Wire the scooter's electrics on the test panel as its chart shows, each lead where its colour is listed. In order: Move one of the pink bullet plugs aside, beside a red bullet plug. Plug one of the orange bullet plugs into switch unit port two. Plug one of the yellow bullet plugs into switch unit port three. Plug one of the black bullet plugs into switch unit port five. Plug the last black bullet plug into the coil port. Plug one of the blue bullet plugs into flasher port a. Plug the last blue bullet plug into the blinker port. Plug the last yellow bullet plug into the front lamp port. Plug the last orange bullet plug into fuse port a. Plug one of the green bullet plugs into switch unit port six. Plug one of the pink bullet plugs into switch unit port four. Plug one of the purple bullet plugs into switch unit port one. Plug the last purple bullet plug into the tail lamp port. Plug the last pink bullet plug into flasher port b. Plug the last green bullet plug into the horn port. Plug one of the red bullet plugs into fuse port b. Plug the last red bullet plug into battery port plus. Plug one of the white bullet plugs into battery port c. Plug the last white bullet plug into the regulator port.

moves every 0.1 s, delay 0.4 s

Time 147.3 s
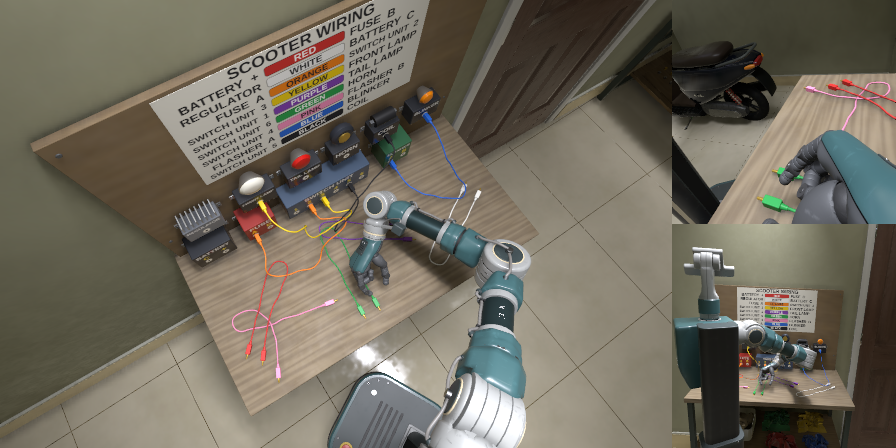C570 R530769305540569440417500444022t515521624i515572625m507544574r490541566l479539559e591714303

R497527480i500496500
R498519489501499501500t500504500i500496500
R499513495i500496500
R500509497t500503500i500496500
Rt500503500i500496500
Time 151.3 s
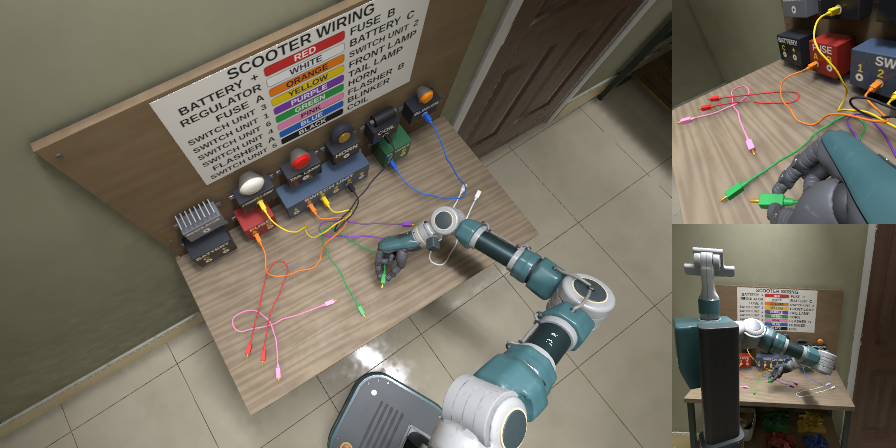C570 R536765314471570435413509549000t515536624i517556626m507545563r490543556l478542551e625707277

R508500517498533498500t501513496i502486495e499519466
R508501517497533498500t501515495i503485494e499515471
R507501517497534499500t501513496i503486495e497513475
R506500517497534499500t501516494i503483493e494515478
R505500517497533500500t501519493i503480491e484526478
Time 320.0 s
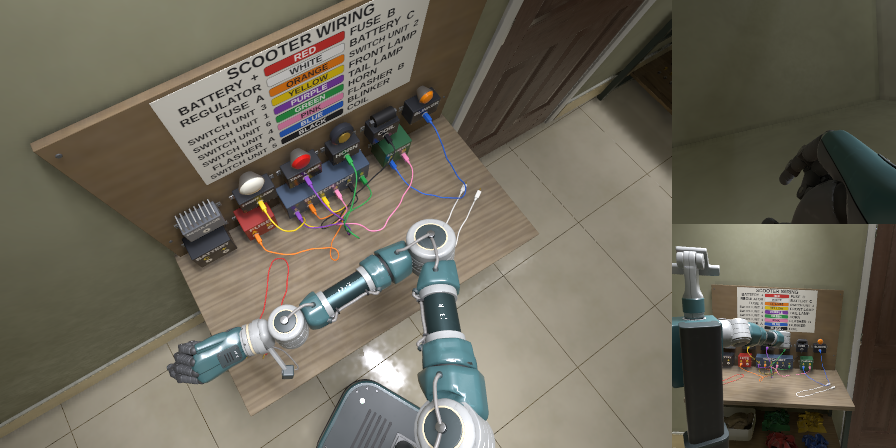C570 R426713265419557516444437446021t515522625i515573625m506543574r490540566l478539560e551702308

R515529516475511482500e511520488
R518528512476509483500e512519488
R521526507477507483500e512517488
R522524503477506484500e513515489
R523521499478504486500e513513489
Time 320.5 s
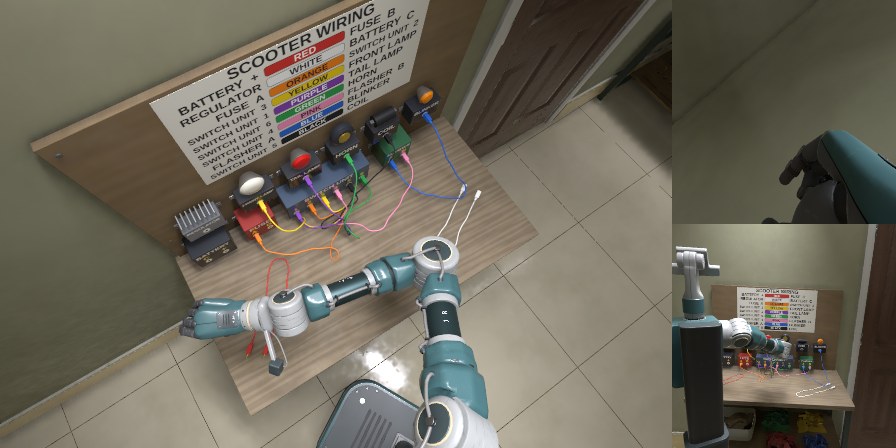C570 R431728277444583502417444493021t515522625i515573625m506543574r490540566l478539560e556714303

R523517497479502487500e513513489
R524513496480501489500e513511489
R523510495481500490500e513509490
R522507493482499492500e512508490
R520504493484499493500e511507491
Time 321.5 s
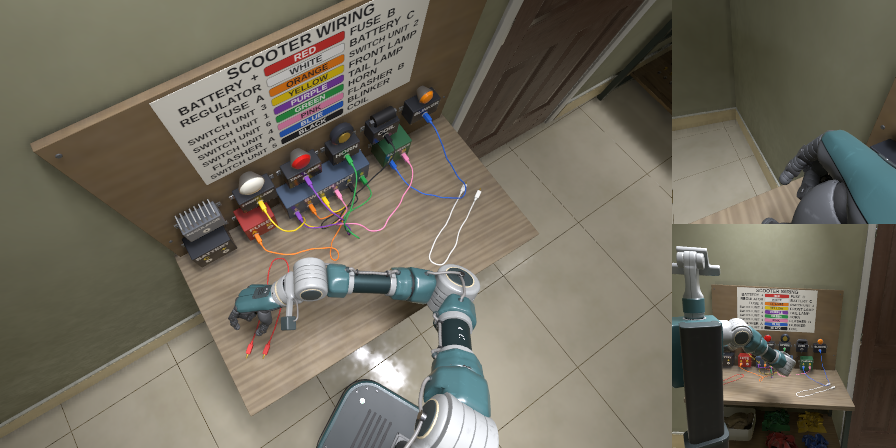C570 R455743275479580445403491524021t515522625i515573625m506543574r490540566l478539560e568726292

R509499497494499498500e505502497
R506498498496499499500e503501498
R504499498
hold
hold
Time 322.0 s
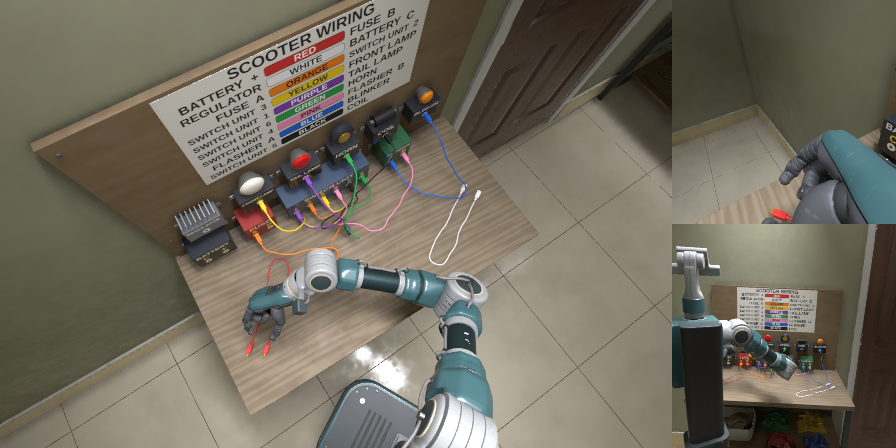C570 R461742273483571431403499523021t515522625i515573625m506543574r490540566l478539560e572728289

R500500499500500500500
hold
R500501499
R500510498
R500524498
R500543498
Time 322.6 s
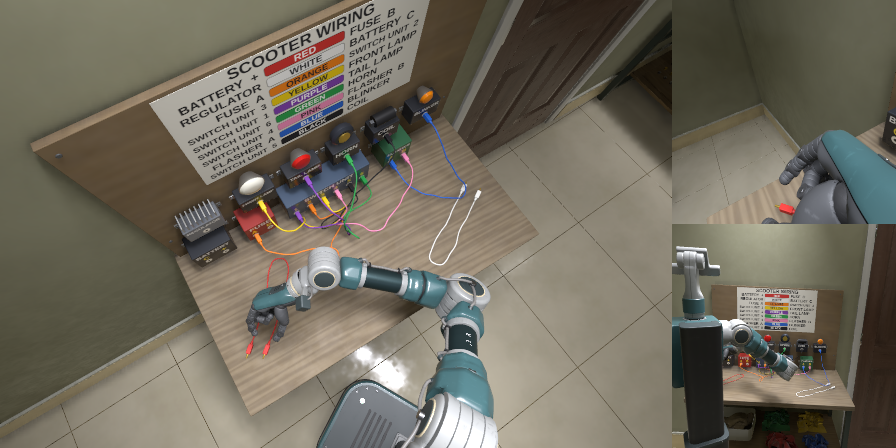C570 R462742273484569430402500522021t515522625i515573625m506543574r490540566l478539560e572728288

R500557499
R500555499
R500542499
R500523499
hold
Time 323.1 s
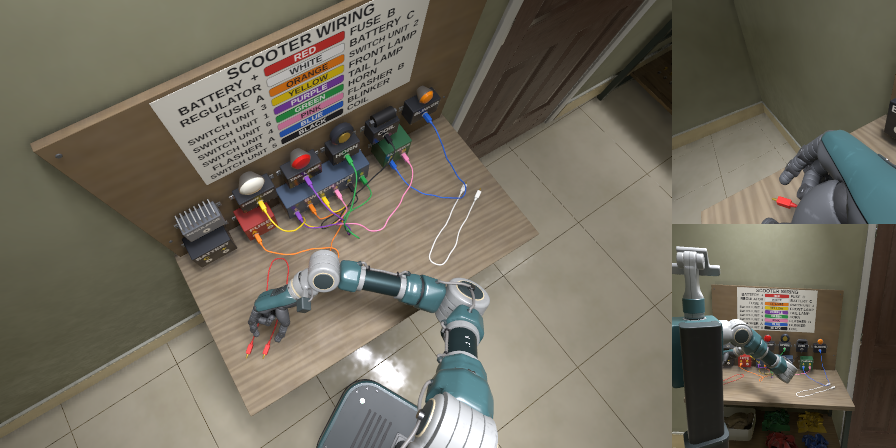C570 R462754273484569430402500522021t515522625i515573625m506543574r490540566l478539560e573733283

R501500499
hold
R499501498t500503500i500498500
R493511493
R486523486t500511498i501490499m500500499r500500499l501500499
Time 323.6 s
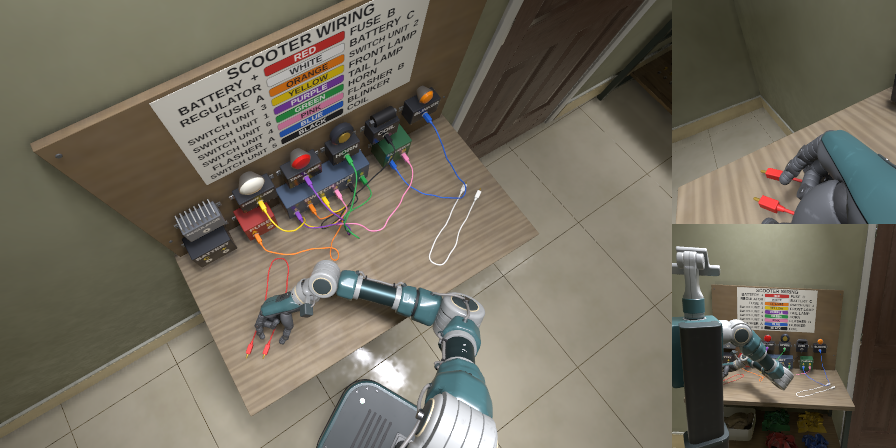C570 R462769272484569430402500522021t515522625i515573625m506543574r490540566l478539560e572737279

R486526486t500502500i500497500m499500500r500500501l501500500
R492521491t500508499i500493499m500500499r500500499l500500499
R497514497t499496501i499502501m500500501r500500501l500500501
R500509497t500497500
R500505499
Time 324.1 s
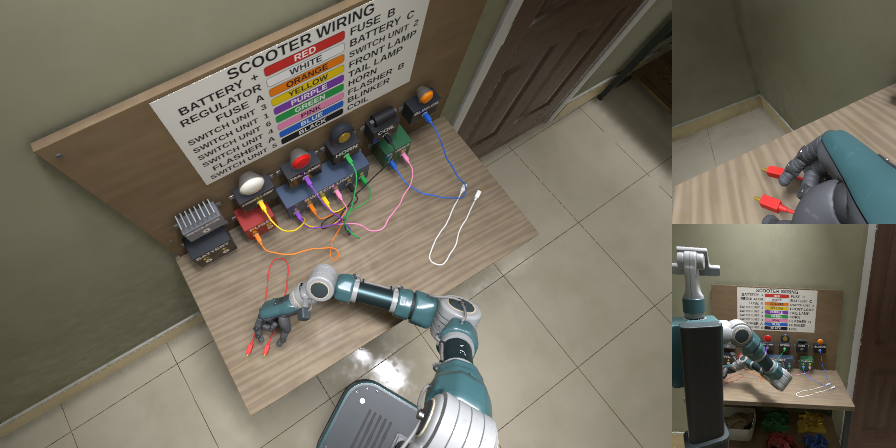C570 R458776269485569430402500522012t515528624i516567625m506543574r490540566l479539559e568740276

Ri500501500
Rt499498501
Rt498497501
R501501498t498500501i499498500
R501502498t499504500i500495500
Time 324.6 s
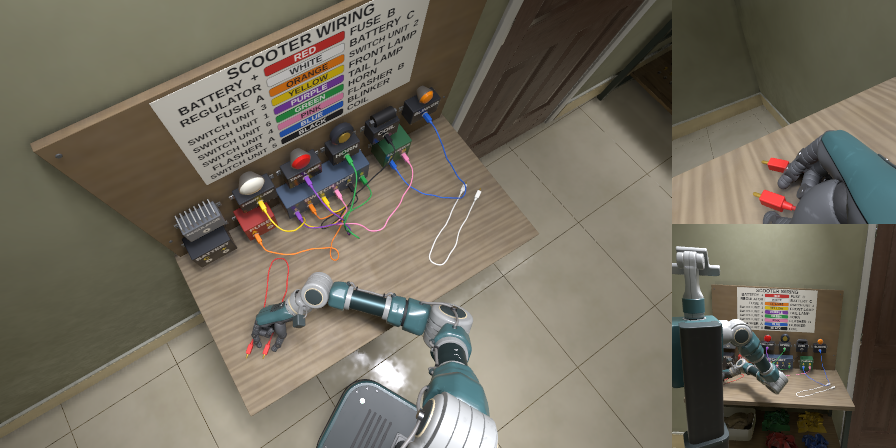C570 R457781268484569430402500522013t516527624i515567626m506543574r490540567l479539560e567742275

R501503497501499499500t499505500
Rt498506500i500493500
Rt498505500i500493500
Rt498505500i500493500
Rt499506499i501491499
Rt499506499i501491499
hold
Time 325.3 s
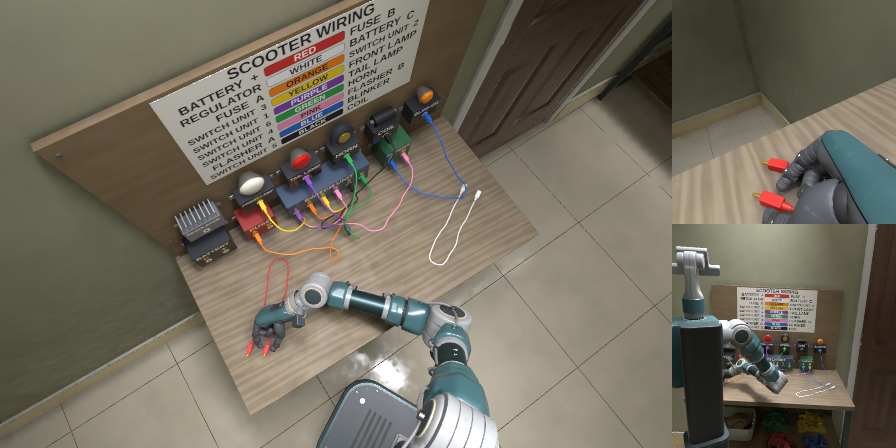C570 R457781268485570430402500521007t517531625i516564626m506543574r490540567l479539560e566742275

Rt499510497i501488496m500500499r500500498l500500499
Rt500520492i503479490m500500497r500500497l500500497
Rt501528487i505471485l501500497
Rt502527488i506472486m500500497r500500497
R502500498m500500497r500500497l501501498
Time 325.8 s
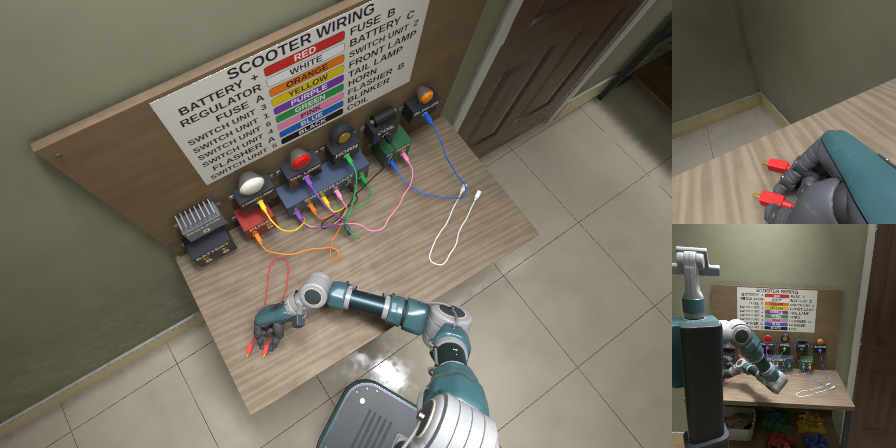C570 R457781268485570430402500521001t517535625i516558627m506543574r490540566l479539560e566742275

R502496498m500500497l500500498
R502489498m500500497r500500497l500500498
R501483499t501520493i504478491m500500497l500500498
R501486499t500512496i502486495m500500497r500501497l500501498
Rm500500497r500501497l500501498
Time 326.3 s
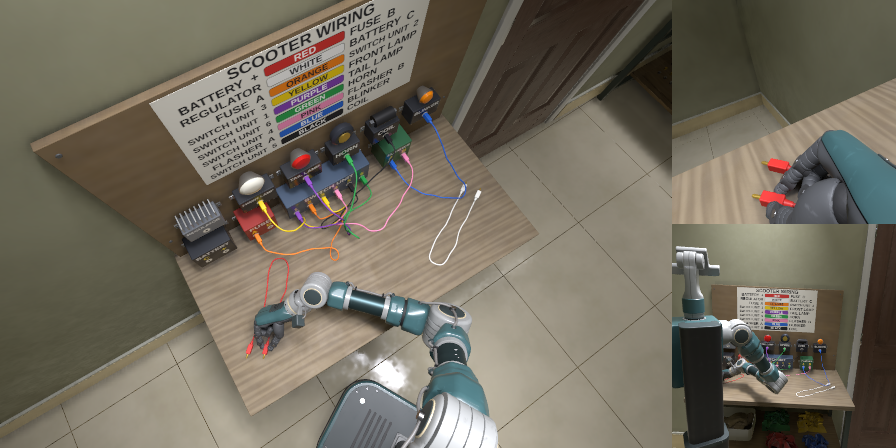C570 R457781268485570430402500521000t516536624i516557626m506544569r490540562l479540556e567742275

Rt501512496m500500497l500501498
Rm500500497r500501498l500501498
R500498499
R501489499500503500500m500501499r500501499
R501478498500508499500
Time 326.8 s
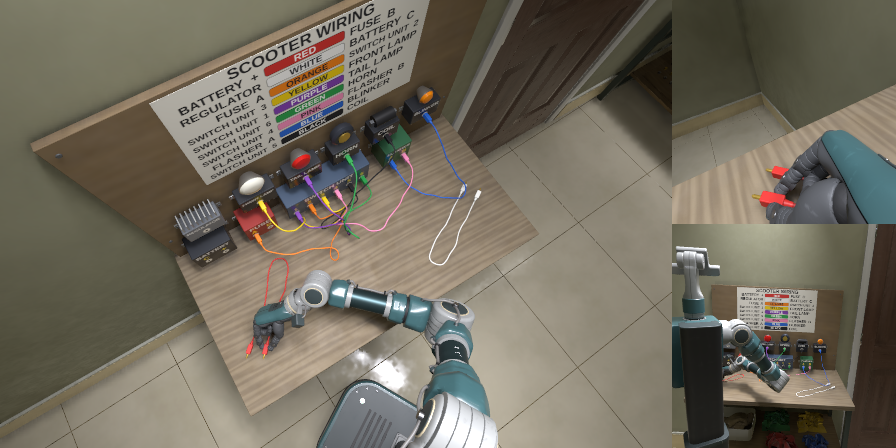C570 R457776268485570430402500521000t516536624i516557626m507544565r490541558l478541553e567740277

R504467498500517498500
R507462498499525497500r499501499e527495492
R518468499498529497500t501514495i503484494e535499479
R529479501497531498500t501517494i503481493e540504464
R538490507497531498500t502519493i504479491e542506452
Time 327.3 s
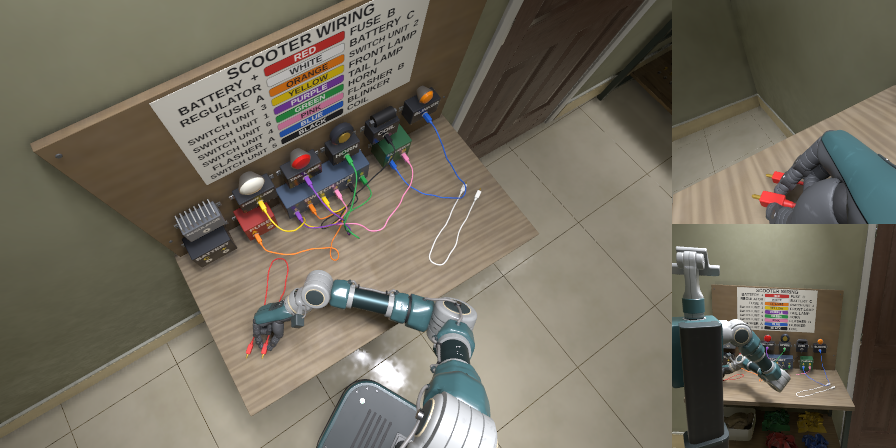C570 R457769268478570432405502532000t516536624i516557626m507545563r490542556l478542551e572738277

R541496512497531497500t502522492i504476490
R540500517497531497500t503524490i505474488
R537502520497531498500t503527488i505472486
R530504526497531498500
R522506532497531498500
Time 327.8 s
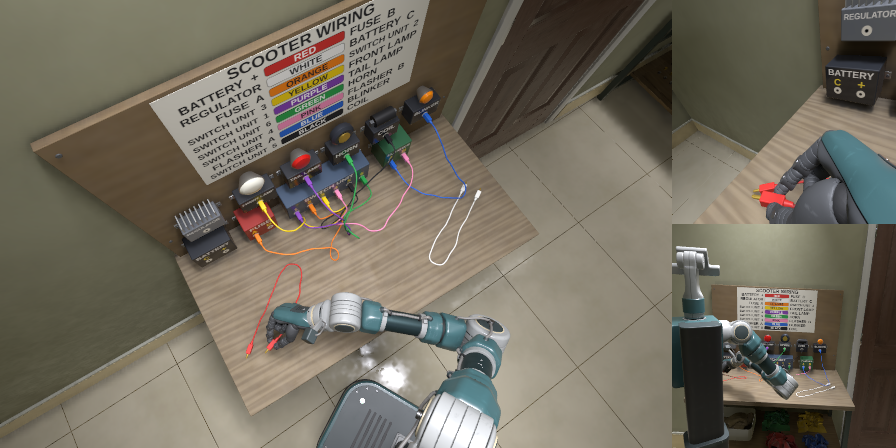C570 R469758271452570447431507572000t516536624i516557626m507545563r490543556l478542551e591740259

R510507536496531498500
R501508538496531499500e465521481
R493509538496532499500e465517502
R490509537496532500500e465514514
R486509536496531500500e458515516
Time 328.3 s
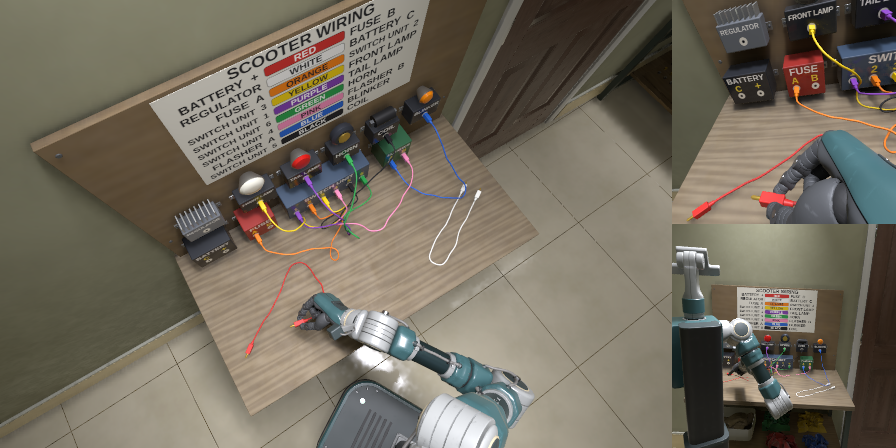C570 R483759285432569476478512597000t516537624i516557626m507545563r490543556l478542551e590747233

R484508536497531501500e455513521
R482507535497531501500e453510524
R483507535497531501500t504526489e452506528
R482507535497531502500t504524490i504474488e450502528
R482507535497531502500t504526489i505472487e448498528
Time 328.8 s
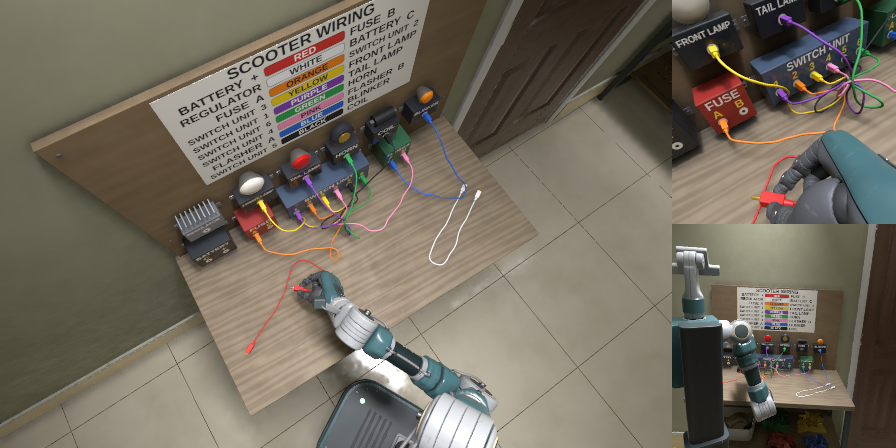C570 R479763306428569510531519593000t516537624i516557626m507545563r490543556l478542551e571754237

R480507536498528502500e448494528
R480508537498524502500i505472486e449491525
R483507532499515501500e461490520
R486505524e476492515
R493502512
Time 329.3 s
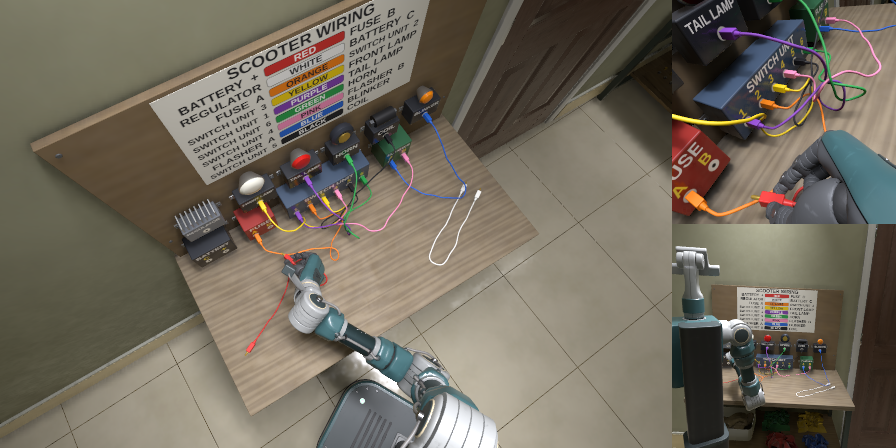C570 R469767328442568546576525560000t516536624i516557626m507545563r490543556l478542551e545755251

R498500504
Rt503524490i505475488
Rt502516494i503482493m500500499l500500499
Rt502512496i502486495
Rr500501500
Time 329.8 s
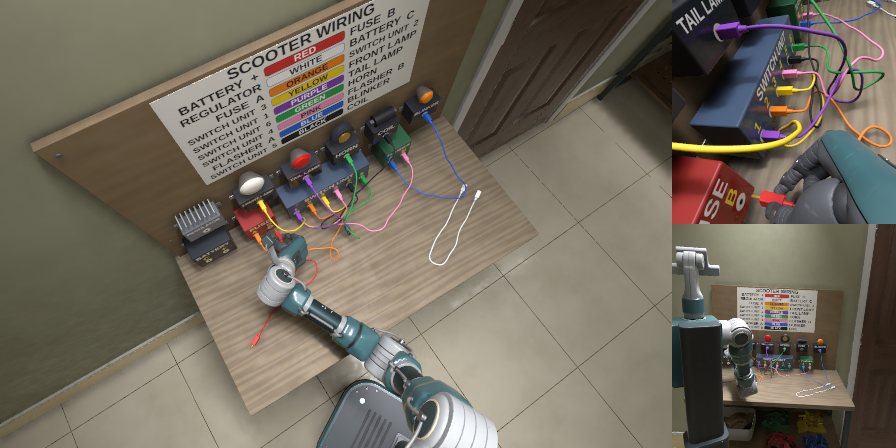C570 R463769339448568552583526549000t517536624i516557626m507545563r490543556l478542551e534752257

hold
Rt501513496
R499500499
R494500500500497500500
R492501500500496500500
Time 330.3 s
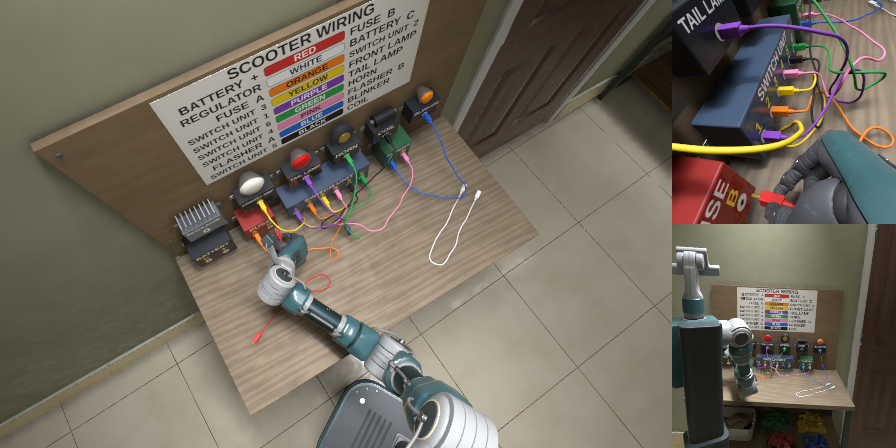C570 R463769339448568552583526549001t517535624i516557626m507545562r490543556l478542550e534752257

R495500500
hold
hold
hold
R500499500501499500500
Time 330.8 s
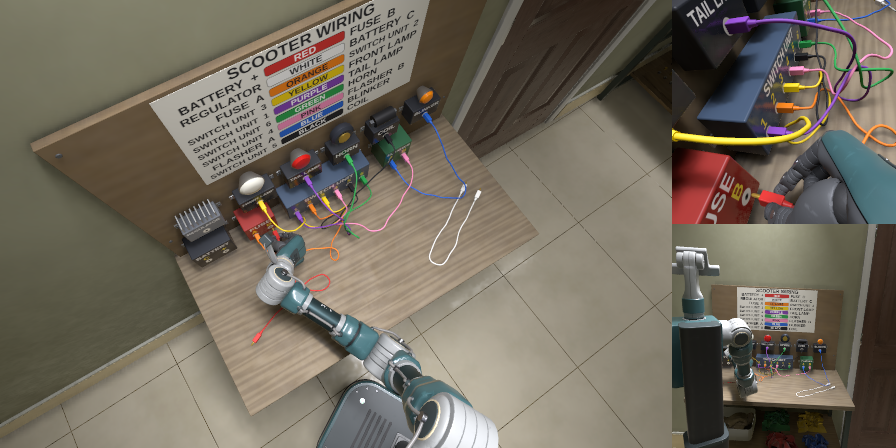C570 R461770339447568550582526552001t517535625i516557626m507545562r490543556l478542550e533751258

R499499501501498501500
R498499503
R498499504
R498499503
hold
Rt501516495i503483494l501500501
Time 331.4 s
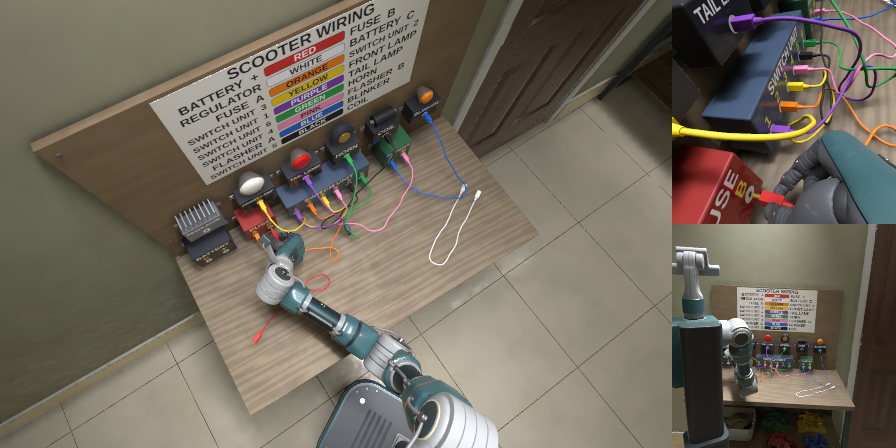C570 R460770340445567550580526553001t517535625i516557626m507545562r490543556l478542550e534751258

Rt501519493i504481492
Rt501522491i504477490
R498500501500501500500t502524490i504474488
R495500503500502500500t503527489i502472486
R494499504500504499500t504527488
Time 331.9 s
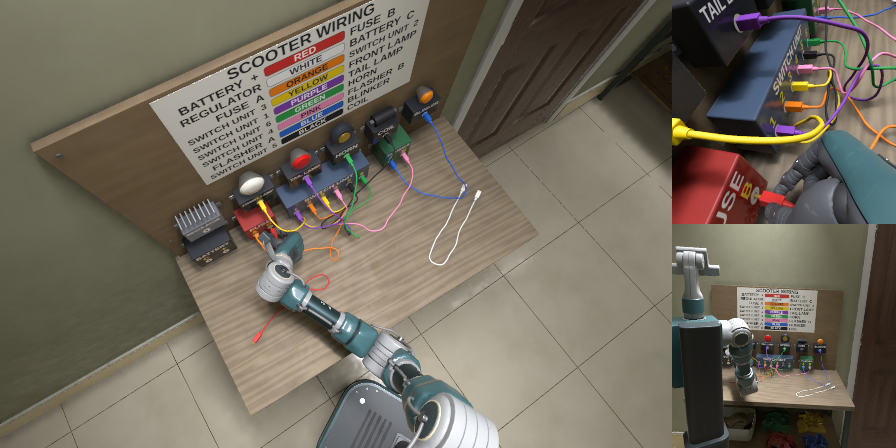C570 R460770341445567550580526553000t517536624i517557626m507545562r490543556l478542551e533751259

R494499504499506499500
hold
hold
hold
R497500503500501500500
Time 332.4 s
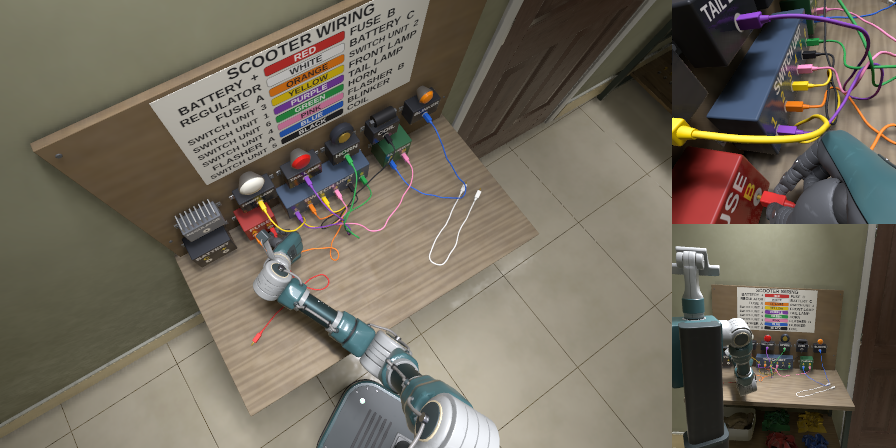C570 R459770342449568552584525549000t515536624i516557626m507545562r490544556l478542551e529750260

R497500504
R496499505500503500500
R495499505500504500500
Rt507525489
hold
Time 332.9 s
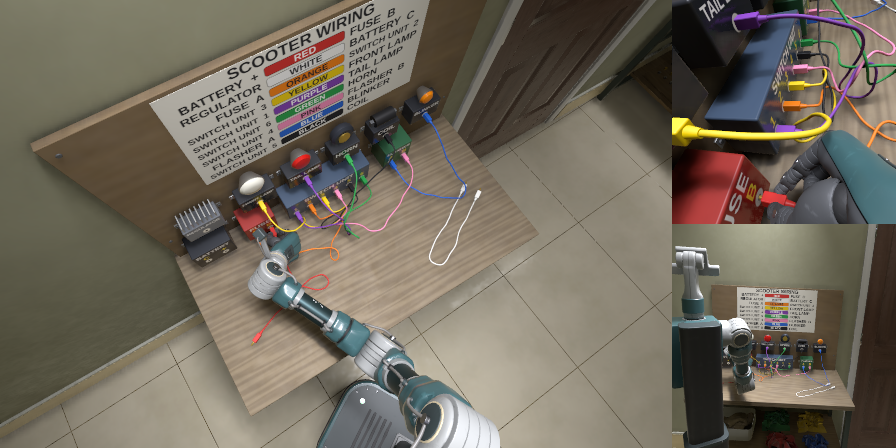C570 R459770342450569553585526546000t515537624i516557626m507545562r490544556l478542551e527749260

hold
hold
R499500500t505519493i504478491
R500499499500500500500t502507498i501492498
R500499499t500499500i500501500
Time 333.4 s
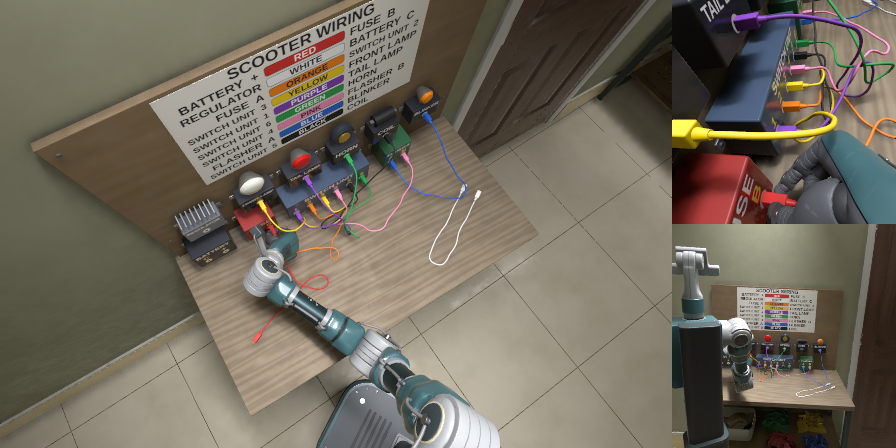C570 R458770343453569554587526543000t514537624i516557626m507545562r490544556l478542551e525749260

Rt500499500
Rt500498500i500501500
R501498497t500498500i500501500e503499503
R507492487t500494500i499506499m500500502r500499501l500499501e511502502
R514486475t500489500i499511498m500497504r500500503e519506497
R522485458t501488500i500515497m500500505r500499504l501498505e528511488
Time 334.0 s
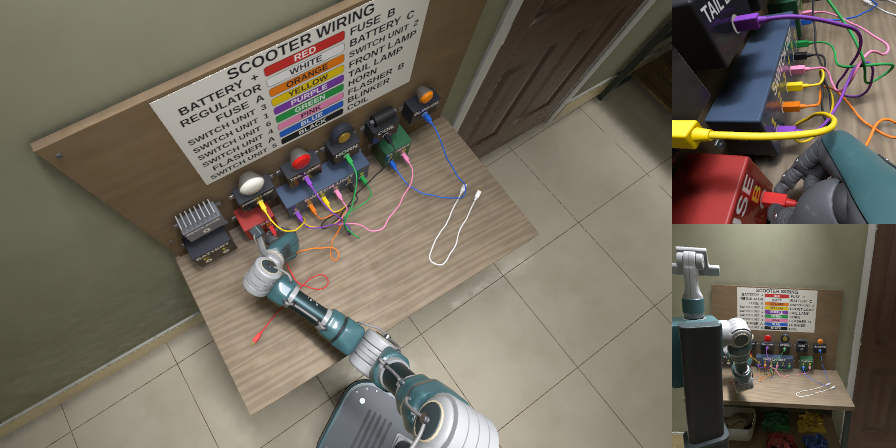C570 R458770343453570554587526543002t514535624i516560627m507545562r490544556l478542551e525749260

R526489446t501492500i500509499m500498505r500498507l501499504e532513479
R528493442500496499500i500502500m500500506l501498504e537514474
R526496445501491499500i500498501m500500506r500499502l500500504e542511474
R523499453502480498500i500498501m500501505r500500502e553507477
R521500461503470497500l500500502e565500485
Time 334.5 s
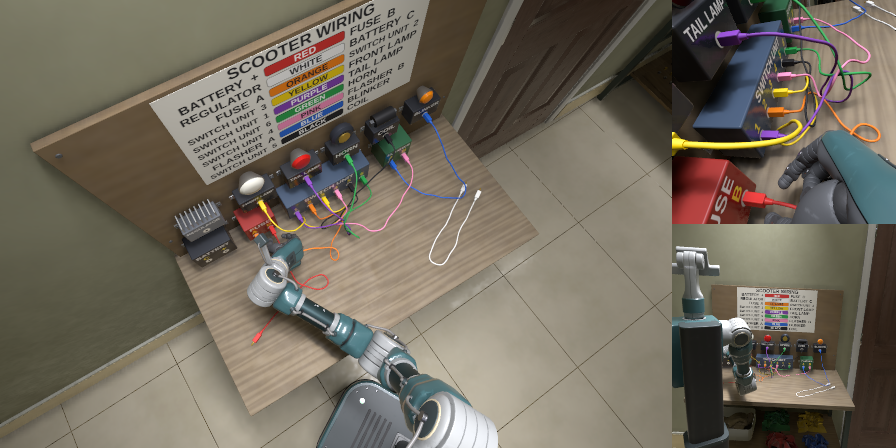C570 R465765332452569554587526543020t515523624i515573624m507544567r490543560l478540554e536752256

R519499466504464497500e573491496
R517498466504463498500r500499501e576481506
R514499465504463498500e574471512
R512499464505463499500e570463518
R509499464505463499500e562458523
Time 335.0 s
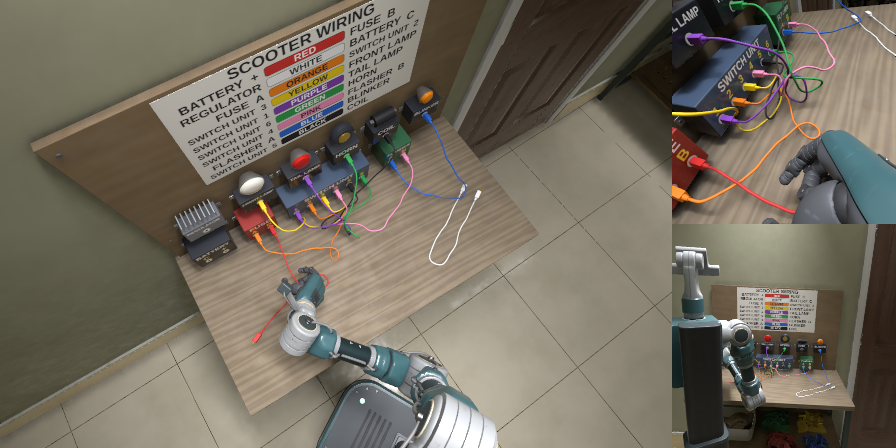C570 R477764305438570535565521573021t515521624i515572625m507543574r490541565l478539559e565754247

R505499463505463500500e551455529
R496499464504463501500e535455536
R487500466504463501500e518458545
R475500473504463502500e497463556
R466500482504463502500
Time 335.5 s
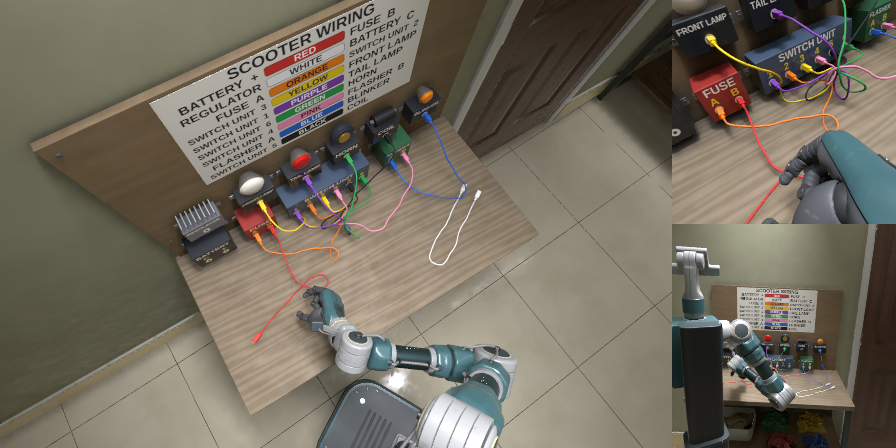C570 R483764286429570496508513599021t515521624i515572625m507543574r490540566l478539559e597737256

R461500492504464502500
R461501499503465503500e460466559
R470501506502472503500e465471544
R479500509502481502500e473476531
R486500509501486502500e477478524
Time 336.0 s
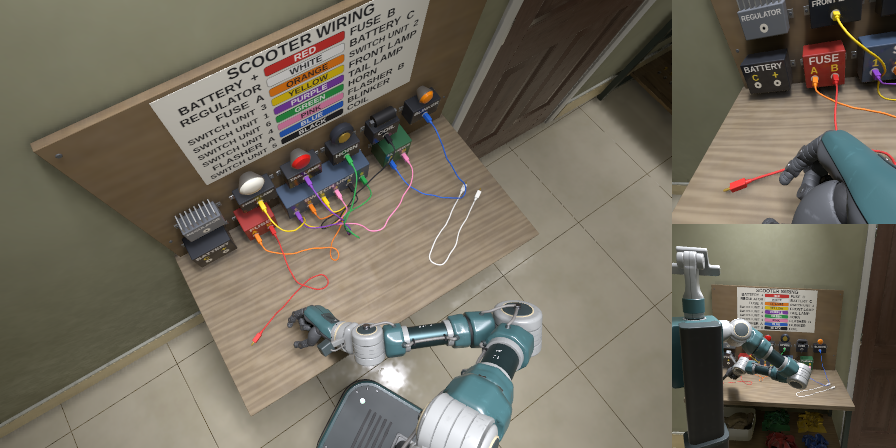C570 R473764273440570461451507587021t515521624i515572625m507543574r490540566l478539559e593719283

R486500509501486502500e477479522
R486501509501486502500e474476523
R487506509501489501500e474480519
R491515508501493501500
R495518503501496501500
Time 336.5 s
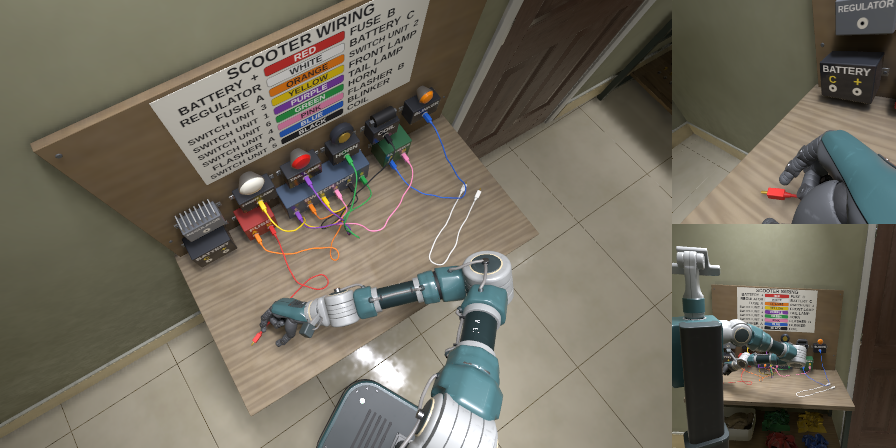C570 R461765274457569442421502561021t515521624i515572625m507543574r490540566l478539559e579708299

R498510499
hold
hold
hold
hold
